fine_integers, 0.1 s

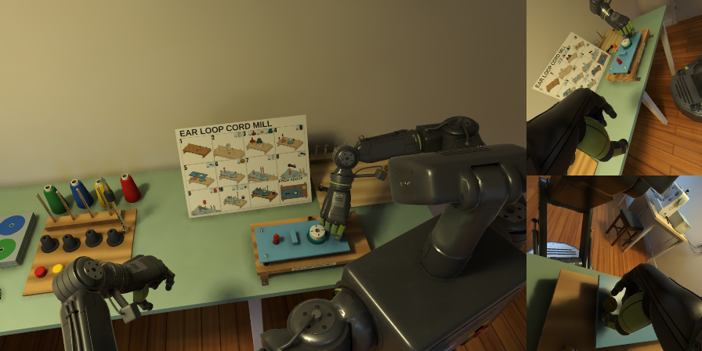R 350 -86 858, 0 0 -100, -72 70 0, 18, tips 14 23 124, 15 70 126, 7 43 74, -10 40 66, -21 39 59. L 331 432 996, -1 -1 -100, -40 92 0, 25, tips 15 -19 125, 15 -74 125, 7 -44 74, -10 -41 66, -21 -39 60. Base. Camera -144 405 1770, 63 -32 -71, -48 -88 -3
34973,-8562,85775,12222,-28926,51,1828,1446,2344,12443,1494,7018,12586,660,4326,7373,-955,4007,6575,-2111,3923,5937,33146,43165,99569,6438,-30643,64,2515,1513,-1888,12455,1523,-7407,12518,659,-4399,7423,-1005,-4050,6587,-2112,-3923,5980,0,0,0

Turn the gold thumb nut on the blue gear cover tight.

35121,-8592,85790,12207,-28928,61,1341,1446,2844,12443,1494,6318,12586,654,4345,7346,-1031,3992,6524,-2088,3932,5940,33150,43189,99601,6437,-30641,67,2466,1545,-1933,12423,1522,-7413,12515,656,-4399,7432,-1012,-4043,6509,-2165,-3912,5938,-3,-8,-3
